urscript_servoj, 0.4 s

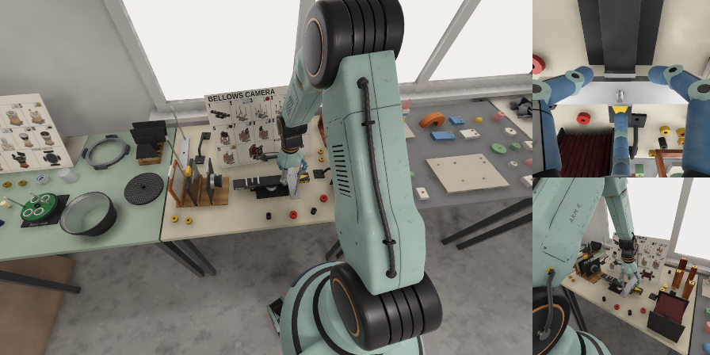R joints 14 38 113 -4 25 39, 427 -124 79, -3 -5 -100, 64 -76 2, 69, tips 0 -42 146, 37 20 146, -37 21 146. Torso joints 310. Base. Camera 33 177 771, 50 -26 -83, -46 -89 0
servoj([0.2452, 0.6567, 1.9685, -0.0660, 0.4444, 0.6865])
rq_move(132)
set_thumb([0.000, -0.042, 0.146])
set_index([0.037, 0.020, 0.146])
set_middle([-0.037, 0.021, 0.146])
set_torso([0.310])
set_base([0.000, 0.000, 0.0000])

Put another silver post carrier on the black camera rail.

servoj([0.2540, 0.5293, 1.9828, -0.0366, 0.5544, 0.6487])
rq_move(131)
set_thumb([0.000, -0.043, 0.146])
set_index([0.037, 0.021, 0.146])
set_base([0.000, 0.000, 0.0004])
